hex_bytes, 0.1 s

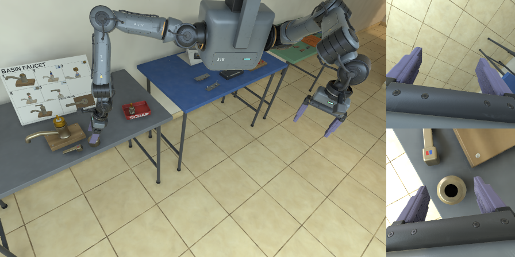R -416 930 813, -40 91 -15, -36 0 93, 78. L 447 499 548, -8 100 -2, -85 -6 52, 94. Base. Camera 993, 8 71 70, 99 -11 0

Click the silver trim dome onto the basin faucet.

7CC8018748008008002C2800800800800800800000800800800
